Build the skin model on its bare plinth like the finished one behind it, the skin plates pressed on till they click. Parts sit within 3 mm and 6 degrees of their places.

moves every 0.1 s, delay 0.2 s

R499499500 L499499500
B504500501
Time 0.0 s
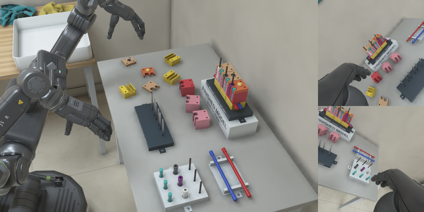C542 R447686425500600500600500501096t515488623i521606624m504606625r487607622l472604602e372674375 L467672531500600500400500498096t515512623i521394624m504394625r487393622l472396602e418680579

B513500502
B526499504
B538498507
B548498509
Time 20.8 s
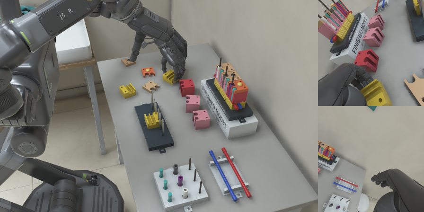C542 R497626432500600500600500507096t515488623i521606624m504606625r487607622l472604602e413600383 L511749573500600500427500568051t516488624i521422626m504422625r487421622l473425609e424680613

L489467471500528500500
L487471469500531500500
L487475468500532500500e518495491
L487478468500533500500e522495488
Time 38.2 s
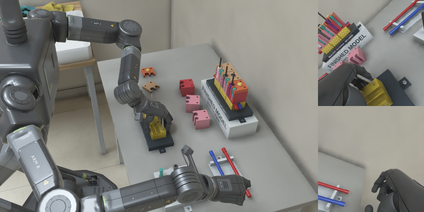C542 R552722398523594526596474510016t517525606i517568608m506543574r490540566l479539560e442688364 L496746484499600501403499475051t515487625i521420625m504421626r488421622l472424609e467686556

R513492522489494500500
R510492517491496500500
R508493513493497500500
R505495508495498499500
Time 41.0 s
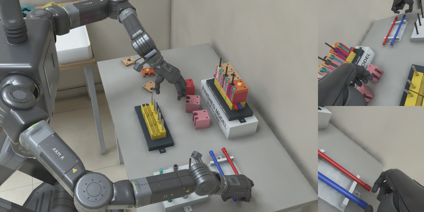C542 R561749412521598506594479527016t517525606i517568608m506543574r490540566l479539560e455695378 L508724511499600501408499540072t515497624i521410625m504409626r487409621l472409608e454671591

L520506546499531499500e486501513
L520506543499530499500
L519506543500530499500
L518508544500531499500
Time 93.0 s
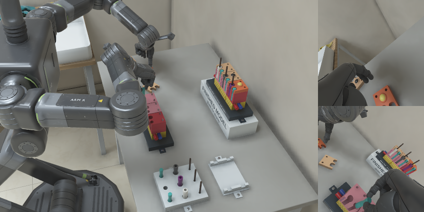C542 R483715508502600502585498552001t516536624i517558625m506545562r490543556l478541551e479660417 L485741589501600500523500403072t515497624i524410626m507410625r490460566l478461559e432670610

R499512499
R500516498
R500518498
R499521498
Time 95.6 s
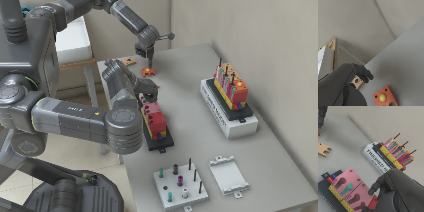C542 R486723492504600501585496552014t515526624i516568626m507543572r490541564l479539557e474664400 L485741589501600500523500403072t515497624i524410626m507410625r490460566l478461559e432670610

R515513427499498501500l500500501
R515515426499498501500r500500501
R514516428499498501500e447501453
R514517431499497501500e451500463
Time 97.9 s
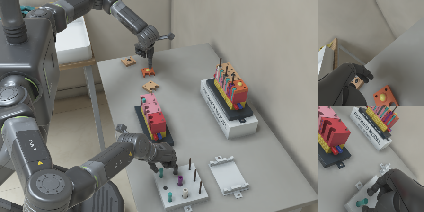C542 R499741434501600499581499559009t515529625i515563626m507543574r490541566l478539559e438667357 L485741588501600500523500403072t515497624i524410626m507410625r490460566l478461559e432670610

Rt500505500i501494500
R499500500500500500500t500505500i500494500
R499499500t500504499i500496499
Rt501508497i501493497m500501498r500500498l501501499
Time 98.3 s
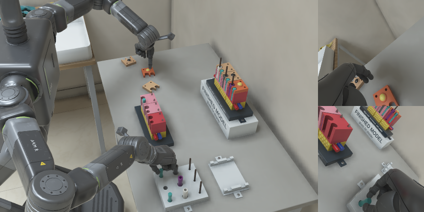C542 R499743434501600499581499559003t515533625i516559626m507543574r490541566l478539559e438668358 L485741588501600500523500403072t515497624i524410626m507410625r490460566l478461559e432670610

R500498499t501512495i502489495m500500497r500500497l501501497
R500492499t501512496m500500497
R500482500t501512496i502488496m500500497r500500497l501500497
R499468501m500500497r500500497
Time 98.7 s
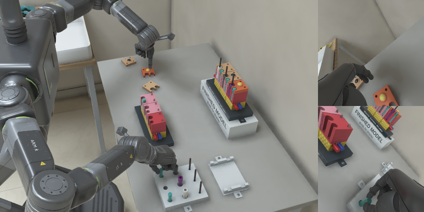C542 R499742434501600499581500559001t515535624i516557625m507543571r490541563l479540557e438667358 L485741588501600500523500403072t515497624i524410626m507410625r490460566l478461559e432670610

R498457504m500500497l500500498
R496452515500502500500m500500497r500500497l500500498e503483502
R493455529500505500500e516481510
R490461545500508500500m500500497r500501497l500501498
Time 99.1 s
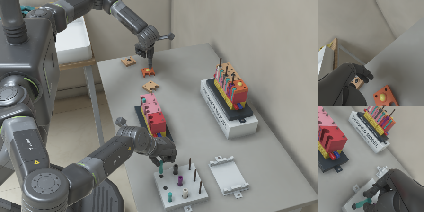C542 R499728436501600500581499558001t515535624i516557626m507544568r490540560l479540554e437663357 L485740588501600500523500403072t515497624i524410626m507410625r490460566l478461559e432670610

R488468557500509500500
R487475565501511500500m500500497r499501498l500501498
R486481568501511500500e555484554
R485487569501512500500e554484564
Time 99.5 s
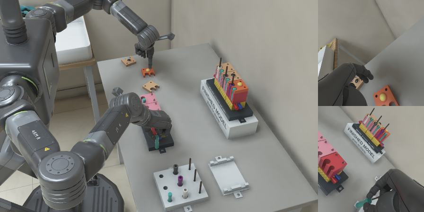C542 R495715455501600500588499548001t515535624i516557626m507544565r490541558l479541552e451657368 L485741589501600500523500403072t515497624i524410626m507410625r490460566l478461559e432670610

R485491569501512499500m500501499r500501499l500501499e550485574
R485497566501511499500
R486504559501510499500
R489507544501507500500
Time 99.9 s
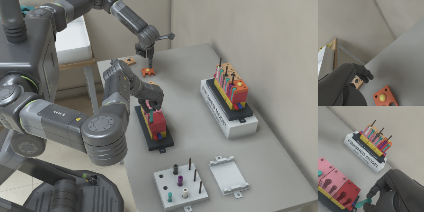C542 R490712481502600500594498534001t515535624i516557626m507545563r490542556l478542551e471652394 L485741589501600500523500403072t515497624i524410626m507410625r490460566l478461559e432670610

R493509527501505500500
R497506510
hold
hold
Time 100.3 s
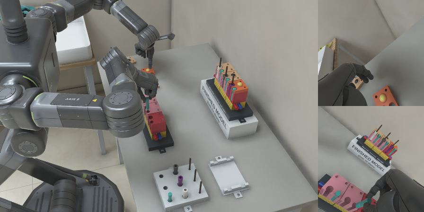C542 R487715495502600501596498527001t515535624i516557626m507545563r490542556l478542551e477654410 L485741589501600500523500403072t515497624i524410626m507410625r490460566l478461559e432670610

R499499499
hold
R499500500
R500503499
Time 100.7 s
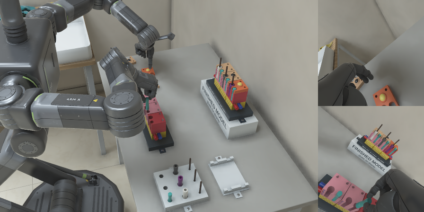C542 R487715495502600501596498527001t515535624i516557626m507545563r490542556l478542551e477654410 L485741589501600500523500403072t515497624i524410626m507410625r490460566l478461559e432670610

R500506499
R500509499
R499513499
R499518499e502509502
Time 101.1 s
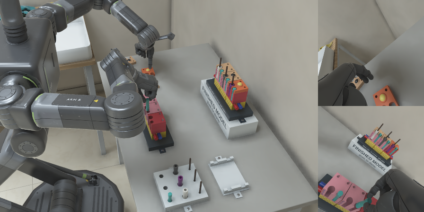C542 R487717495502600501596498527001t515535624i516557626m507545563r490542556l478542551e477655410 L485741589501600500523500403072t515497624i524410626m507410625r490460566l478461559e432670610

R499521499e502510502
R499521499e502511502
R499518499
R498514499
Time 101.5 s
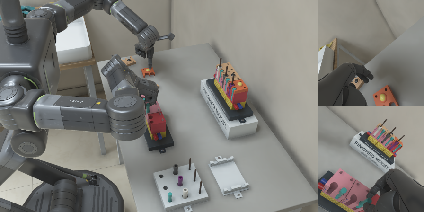C542 R487725495502600501596498527001t515535624i516557626m507545563r490542556l478542551e477659411 L485741589501600500523500403072t515497624i524410626m507410625r490460566l478461559e432670610

R499507499
hold
hold
R499499499
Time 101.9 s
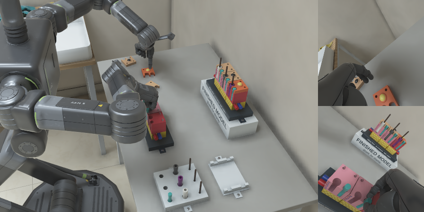C542 R487729495502600501596498527001t515535624i516557626m507545563r490542556l478542551e478662411 L485741589501600500523500403072t515497624i524410626m507410625r490460566l478461559e432670610

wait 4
R500499498
hold
hold
R499499499
hold
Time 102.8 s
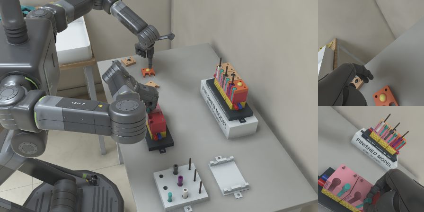C542 R487729494502600501596498527001t515535624i516557626m507545563r490542556l478542551e478662411 L485741589501600500523500403072t515497624i524410626m507410625r490460566l478461559e432670610

Rt501509498i501491497
R499498499t500503499i500497499
Rt500499500i500501500
R499497499t500499500i500501500
R499496499t500498500i500502500
R499490499t500498500i500502500
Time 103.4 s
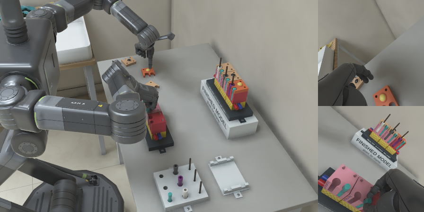C542 R487729494502600501596498527004t515533624i516559626m507545563r490542556l478542551e478662411 L485741589501600500523500403072t515497624i524410626m507410625r490460566l478461559e432670610

R499484498t500495500i499507500m500500502r500499501l500499501
R500482492t500494500i499508500r500497503
R503486483m500499507r500499506l501498505
R507493465m500499504r500499505l501499503e488492464
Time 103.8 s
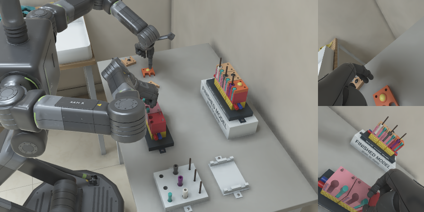C542 R487725494502600501596498527010t514530624i515563626m507545564r490542557l478541551e477660411 L485741589501600500523500403072t515497624i524410626m507410625r490460566l478461559e432670610

R511499449m499499507l500499503e480496446
R513505435m499500505r500500502l500499504e471500436
R514509430m500500505r500500502e463505432
R515511428m500500502r500500502l501500503e456505434
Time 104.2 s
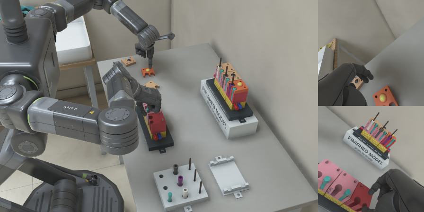C542 R491723477502600501596498527015t514526624i515568626m506543572r490540562l478539556e470658392 L485741589501600500523500403072t515497624i524410626m507410625r490460566l478461559e432670610

R516510428499500501500m500500501r500500502
R515512429r500500502
R515513429l500500501
R515514429
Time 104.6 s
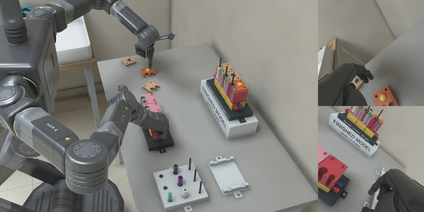C542 R497728450501600500596499527015t514526624i515568626m506543574r490540565l479539559e453660368 L485741589501600500523500403072t515497624i524410626m507410625r490460566l478461559e432670610

R515514429e450506468
R514514432e457502476
R513513439
R510511454
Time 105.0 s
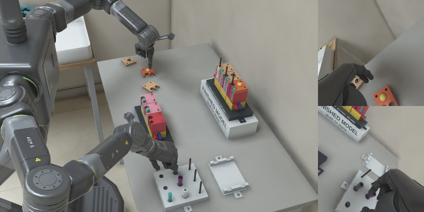C542 R503733423501600500596499527015t514526624i515568626m506543574r490540566l479539560e434663355 L485740588501600500523500403072t515497624i524410626m507410625r490460566l478461559e432670610

R507506470
R503503485
hold
hold
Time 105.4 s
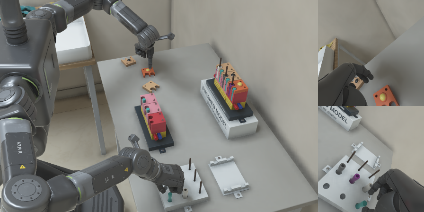C542 R506737409501600501596499527015t514526624i515568626m506543574r490540566l479539560e427664352 L485740588501600500523500403072t515497624i524410626m507410625r490460566l478461559e432670610

hold
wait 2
R499500501
R499500502
hold
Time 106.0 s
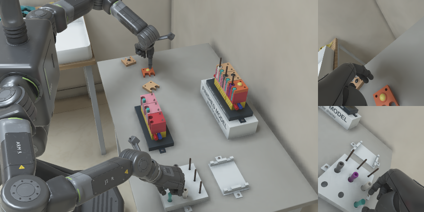C542 R506737409501600500596499527015t514526624i515568626m506543574r490540566l479539560e427664352 L485741588501600500523500403072t515497624i524410626m507410625r490460566l478461559e432670610

hold
hold
R500505500500499501500t500503500i500495500
R500511501t501505500i501493500
R500514501i501493500
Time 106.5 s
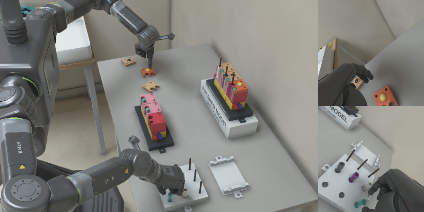C542 R506737410501600500596499527015t514526624i515568626m506543574r490540566l479539560e427664352 L485741588501600500523500403072t515497624i524410626m507410625r490460566l478461559e432670610

R499512501t500504500i500493500
R499507500t500504500i500493500
Rt500504500i501493500
Rt500502500i501494499
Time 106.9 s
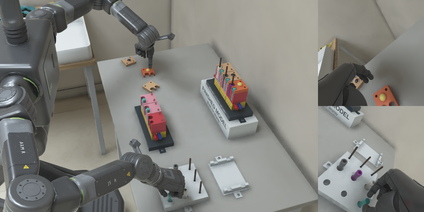C542 R506742410500600500596500528006t515531624i516561626m506543574r490540566l479539560e429665353 L485741588501600500523500403072t515497624i524410626m507410625r490460566l478461559e432670610

Rt500504499i501494498l500500499
Rt501509497i502491496m500500497r500501498l500500498
R500498500t501513496i502489496r500500497l501500497
R500492500m500500497r500500497
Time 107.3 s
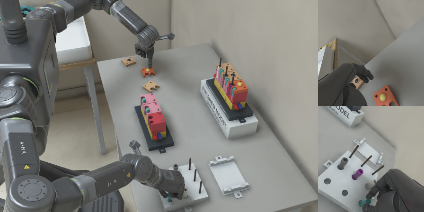C542 R506743410500600500596500528003t515532625i516556626m506543574r490540566l479539559e429665353 L485741588501600500523500403072t515497624i524410626m507410625r490460566l478461559e432670610

R500483500i501488496m500500497r500500497l501501497
R499471501i502487495m500500497r500500497
R498463503m500500497r500500497l500500498
R497461513t502512497m500500497r500500497l500500498
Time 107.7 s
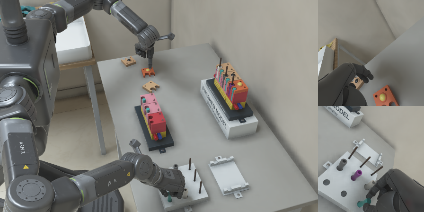C542 R506739410500600500596500528002t515533624i516556626m506543570r490540562l479540556e427664352 L485741588501600500523500403072t515497624i524410626m507410625r490460566l478461559e432670610

R494465524
R491469542500500500500i501488496m500500497r500501497l500501498e520488509
R488472555e531484515
R486475564e540482521
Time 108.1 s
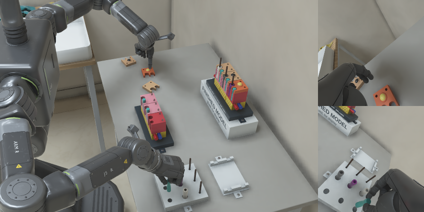C542 R505725415500600500596500528002t515533624i517556626m506544566r490540559l479540553e429661353 L485740588501600500523500403072t515497624i524410626m507410625r490460566l478461559e432670610

R485480566500501500500t502512496m500501498r499501499l500501499e545482527
R485482566e548483533
R485485567e550481541
R484488567r500501499
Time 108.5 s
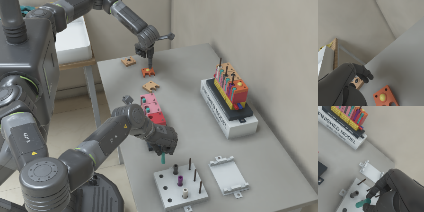C542 R500717439501600500596499527002t515534624i516556626m506544564r490541557l478541552e445654363 L485741589501600500523500403072t515497624i524410626m507410625r490460566l478461559e432670610

R484492567500500499500
R485496564
R486501557e536494556
R490505542501500500500e525498543
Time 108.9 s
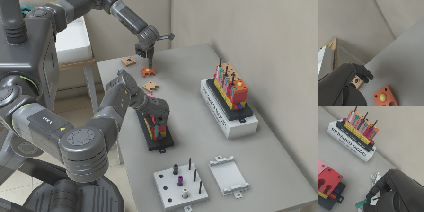C542 R494713465501600500596499527002t515534624i516556626m506545563r490542556l478542551e464649383 L485741589501600500523500403072t515497624i524410626m507410625r490460566l478461559e432670610

R493507526e515501529
R496505511
hold
hold
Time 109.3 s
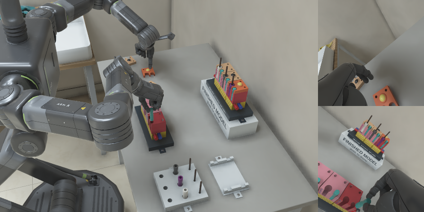C542 R491715480501600500596499527002t515534624i516556626m506545563r490542556l478542551e471649396 L485741589501600500523500403072t515497624i524410626m507410625r490460566l478461559e432670610

hold
hold
hold
hold
R499499497
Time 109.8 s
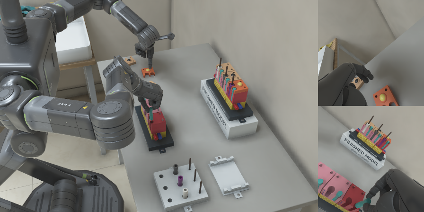C542 R491715481502600501596498527002t515534624i516556626m506545563r490542556l478542551e471649396 L485741589501600500523500403072t515497624i524410626m507410625r490460566l478461559e432670610

hold
hold
hold
R501502500
R501505500501501500500
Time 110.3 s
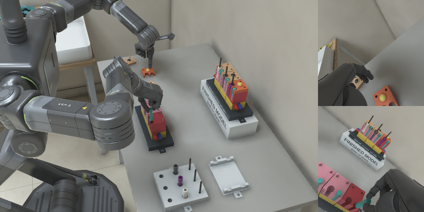C542 R491715480501600501596498527002t515534624i516556626m506545563r490542556l478542551e471649395 L485741589501600500523500403072t515497624i524410626m507410625r490460566l478461559e432670610

R501509499
R499511499
R499515498
R499519499
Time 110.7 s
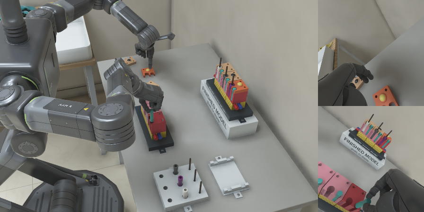C542 R492718480501600501596498526002t515534624i516556626m506545563r490542556l478542551e471651396 L485741589501600500523500403072t515497624i524410626m507410625r490460566l478461559e432670610

R499521499
R499520499
R499516499e502508502
R499511499
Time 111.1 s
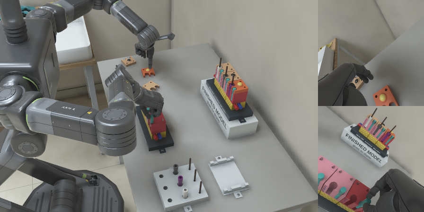C542 R492726480501600501596498526002t515534624i516556626m506545563r490542556l478542551e472657396 L485741589501600500523500403072t515497624i524410626m507410625r490460566l478461559e432670610

R499505499
hold
hold
R499499499t502508498i501490497
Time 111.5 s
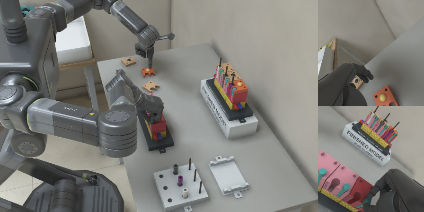C542 R492729480501600501596498526002t515534624i516556626m506545563r490542556l478542551e473658397 L485741589501600500523500403072t515497624i524410626m507410625r490460566l478461559e432670610

R499498499t501503499i501497499
Rt500499500i500501500
R499496499i500501500
R499490499t500498500i500502500
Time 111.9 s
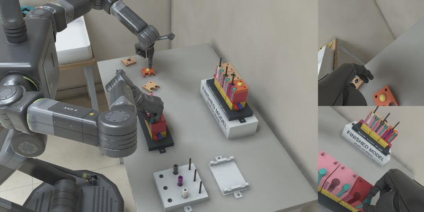C542 R491729480501600501596498526004t516532624i516557626m506545563r490542556l478542551e473658397 L485741589501600500523500403072t515497624i524410626m507410625r490460566l478461559e432670610

R500483498t500498500i500502500
R502482493500499500500t500494500i499507499m500500502r500499501l500499501
R505486484500497500500t500491500i499511499m500498504r500497503l500498504
R512494467500495500500t500494500m500499507r500499506l500499503
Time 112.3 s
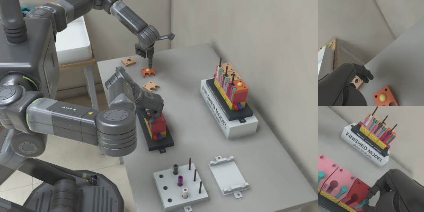C542 R492724480501600501596498527008t515530624i516560626m506545563r490542556l478541552e472655395 L485741589501600500523500403072t515497624i524410626m507410625r490460566l478461559e432670610

R518500452500493500500t500498500m500500504r500499505l501498503e470497450
R523507439499491501500m500500503l501499504
R526510434499490500500m500500502r500500502
R527514432500490500500m500500502r500500502l500501503
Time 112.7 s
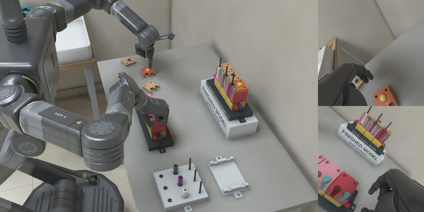C542 R498724464501600501594499535018t515524624i515570625m506543569r490540562l479539556e462654379 L485740589501600500523500403072t515497624i524410626m507410625r490460566l478461559e432670610

R527515432500490500500i500499500m500500502r500500502l500500502
R526516433499489500500m500500502r500500502e465504471
R526516434499489500500m500500502r500500502e471502478
R525515437499490499500m500500502e477503484
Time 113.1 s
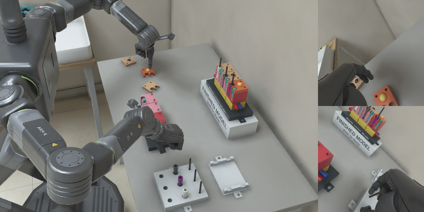C542 R507729442500600501589500545017t515524624i515570625m506543571r490540564l478539559e449658366 L485741589501600500523500403072t515497624i524410626m507410625r490460566l478461559e432670610

R522515443499491499500e484506489
R517512455499493499500
R511509471499495500500m500501501
R505504486
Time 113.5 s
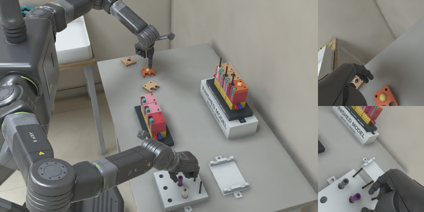C542 R517735418501600500583500556017t515524624i515569625m507543573r490540566l478539559e440659359 L485740588501600500523500403072t515497624i524410626m507410625r490460566l478461559e432670610

hold
hold
hold
hold
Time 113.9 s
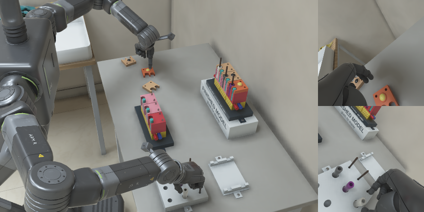C542 R519737413500600499581500559017t515524624i515569625m507544574r490540566l478539559e439660358 L485741588501600500523500403072t515497624i524410626m507410625r490460566l478461559e432670610

hold
R499499502
hold
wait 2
R498505501t500503500i500498500
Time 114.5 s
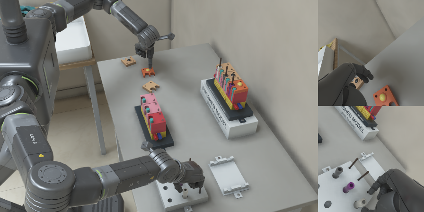C542 R519737413500600499581500559017t515524624i515569625m507544574r490540566l478539559e439660358 L485741588501600500523500403072t515497624i524410626m507410625r490460566l478461559e432670610

R498511501t500505500i500495500
R498514501
R499511500501500500500t500505500i500495500
R499507500t499504500i500495500
Rt499504500i500495500
